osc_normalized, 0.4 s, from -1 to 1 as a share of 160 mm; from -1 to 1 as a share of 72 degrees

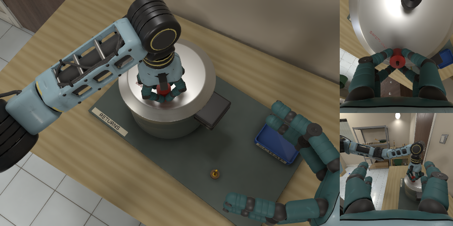R 475 -90 436, -1 100 -7, 100 1 -4, 112, tips 19 -66 131, 19 66 131, -19 66 131, -19 -66 131. L 590 137 212, 0 0 -100, 67 -74 0, 16, tips 19 18 131, 19 -14 131, -19 -7 129, -19 9 130. Base. Camera 344 -61 807, 32 24 -92, 52 -86 -5

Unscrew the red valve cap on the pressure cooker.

[0.000, 0.000, 0.000, 0.000, 0.000, 0.000, -1.00, 0.000, 0.000, 0.000, 0.000, 0.000, 0.000, 0.000, 0.000, 0.000, 0.000, 0.000, 0.000, 0.000, 0.000, 0.000, 0.000, 0.000, 0.000, 0.98, 0.001, -0.036, -0.012, 0.000, 0.061, -0.027, 0.000, 0.055, -0.028, 0.000, -0.061, -0.029, 0.000, 0.000, 0.000]
